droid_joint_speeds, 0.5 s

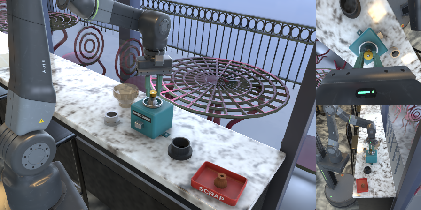R joints -13 18 90 0 71 124, 478 31 146, 0 0 -100, -94 35 0, 25. Torso joints 504. Camera -8 -663 574, 52 70 -49, 82 -57 4

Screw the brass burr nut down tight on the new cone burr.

[0.00, 0.00, 0.00, 0.00, 0.00, -0.41, 0.67, 0.000]
